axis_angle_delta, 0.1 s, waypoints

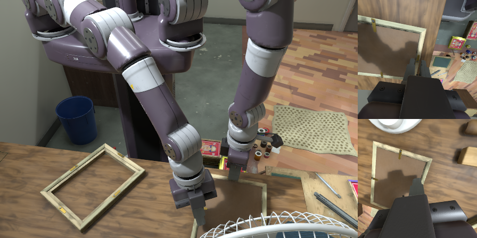R 432 291 57, 18 23 -96, 39 -91 -14, 0. L 280 372 56, -2 0 -100, -100 8 2, 17. Camera 778 300 684, -74 -12 -67, -16 99 -1

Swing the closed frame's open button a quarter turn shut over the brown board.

right position: 0.1 0.4 -0.5; rotation: 0.86 -0.39 -0.34 0.3
left position: -0.1 0.1 -0.5; rotation: 0.97 -0.07 -0.24 0.5; gripper: 1.8
